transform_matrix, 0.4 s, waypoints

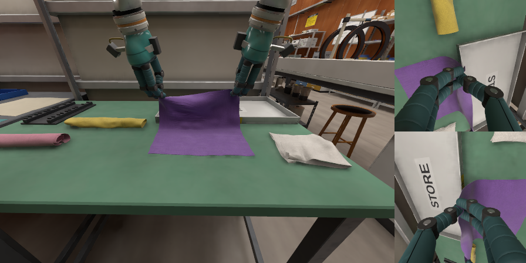R 602 -114 118, 34 13 -93, -94 4 -34, 0, tips 0 -3 146, 12 1 147, -12 5 148. L 600 108 112, 33 -13 -94, 91 -21 35, 0, tips 0 2 145, 12 -2 148, -12 -2 147. Base. Head 0 29. Camera 199 0 206, 88 0 -48, 0 -100 0
right matrix: 0.003 -0.940 0.342 0.602 -0.991 0.044 0.129 -0.114 -0.136 -0.340 -0.931 0.118; gripper: 0.000; thumb: 0.000 -0.003 0.146; index: 0.012 0.001 0.147; middle: -0.012 0.005 0.148
left matrix: 0.242 0.913 0.329 0.600 0.969 -0.209 -0.132 0.108 -0.051 0.350 -0.935 0.112; gripper: 0.000; thumb: 0.000 0.002 0.145; index: 0.012 -0.002 0.148; middle: -0.012 -0.002 0.147
base: 0.000 0.000 0.000
head: -0.001 0.499

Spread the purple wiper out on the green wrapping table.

right matrix: 0.002 -0.939 0.344 0.597 -0.991 0.045 0.128 -0.115 -0.135 -0.341 -0.930 0.118; thumb: 0.000 0.012 0.138; index: 0.012 -0.010 0.142; middle: -0.012 -0.007 0.142
left matrix: 0.241 0.913 0.329 0.596 0.969 -0.208 -0.132 0.108 -0.052 0.351 -0.935 0.111; thumb: 0.000 -0.009 0.139; index: 0.012 0.009 0.142; middle: -0.012 0.008 0.142
head: 0.000 0.496
